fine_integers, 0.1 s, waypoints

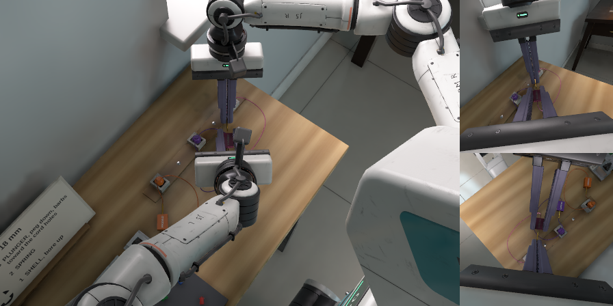R 521 -233 34, -17 19 -97, 74 67 0, 2. L 485 -194 43, 52 -57 -64, -74 -67 0, 19. Base. Camera 220 162 907, 25 -35 -90, -78 -63 2
52057,-23289,3440,-11726,-26546,-1524,158,48468,-19355,4344,23531,-10428,10979,1902,0,0,0

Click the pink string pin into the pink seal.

52113,-23284,3399,-11826,-26453,-1596,0,49076,-19916,4512,23513,-10464,10902,953,5,6,0
